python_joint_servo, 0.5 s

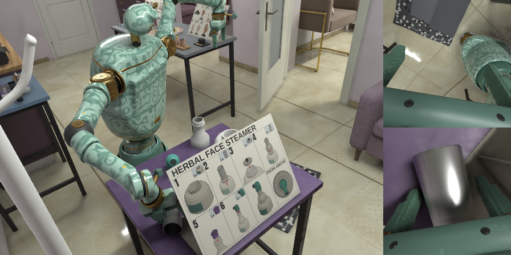R joints 101 70 -101 62 -88 86 20, 548 -523 37, 14 34 -93, 84 46 29, 77. L joints 37 134 -15 118 163 -100 41, 339 440 288, 0 0 -100, 0 -100 0, 110. Torso joints 209. Base. Camera 954 -1026 792, -42 72 -55, 89 44 -10
right.servo_j([1.762, 1.214, -1.760, 1.081, -1.534, 1.507, 0.357])
right.gripper.move(0.077)
left.servo_j([0.653, 2.344, -0.266, 2.066, 2.837, -1.739, 0.714])
left.gripper.move(0.110)
torso.move(0.209)
base.move(0.000, 0.000, 0.000)

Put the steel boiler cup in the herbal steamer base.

right.servo_j([1.752, 1.203, -1.759, 1.062, -1.527, 1.503, 0.349])
